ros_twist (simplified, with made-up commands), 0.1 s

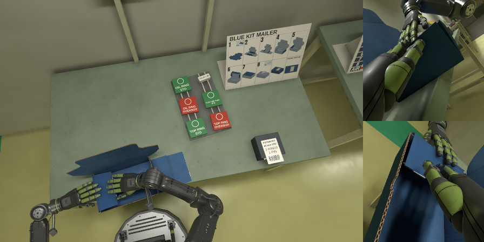R 365 -50 851, 5 8 -100, 10 99 9, 29, tips 55 104 74, 27 144 97, 6 152 104, -17 145 98, -40 123 85. L 365 142 797, 12 -67 -73, -10 72 -68, 34, tips 56 -104 75, 29 -147 92, 5 -157 98, -18 -148 94, -40 -122 86. Base. Camera 252 -264 1945, 33 -7 -94, -21 -98 0

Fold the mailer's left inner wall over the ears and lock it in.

right_twist: {linear: {x: 0.005, y: -0.063, z: 0.079}, angular: {x: -0.38, y: 0.15, z: 0.13}}
right_gripper: {position: 0.029}
right_thumb: {thumb_x: 0.000, thumb_y: 0.000, thumb_z: 0.000}
right_index: {index_x: 0.000, index_y: 0.000, index_z: 0.000}
right_middle: {middle_x: 0.000, middle_y: 0.000, middle_z: 0.000}
right_ring: {ring_x: 0.000, ring_y: 0.000, ring_z: 0.000}
right_little: {little_x: 0.000, little_y: 0.000, little_z: 0.000}
left_twist: {linear: {x: 0.004, y: -0.030, z: -0.005}, angular: {x: 0.05, y: 0.05, z: -0.02}}
left_gripper: {position: 0.019}
left_thumb: {thumb_x: 0.000, thumb_y: 0.000, thumb_z: 0.000}
left_index: {index_x: -0.005, index_y: -0.011, index_z: -0.005}
left_middle: {middle_x: 0.000, middle_y: 0.000, middle_z: 0.000}
left_ring: {ring_x: 0.001, ring_y: 0.008, ring_z: 0.015}
left_little: {little_x: 0.000, little_y: 0.000, little_z: 0.000}
cmd_vel: {linear: {x: 0.000, y: 0.000}, angular: {z: 0.00}}
